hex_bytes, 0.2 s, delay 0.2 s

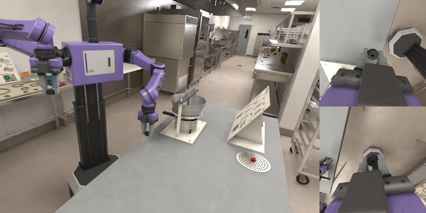R -404 244 683, -1 100 0, -98 -1 -19, 30. L -33 507 847, 1 100 -1, -89 1 46, 31. Base. Camera 567, 2 38 92, 100 -6 0

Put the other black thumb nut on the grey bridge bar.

7515938507F6800606C856808465E1806807720C5F800800800
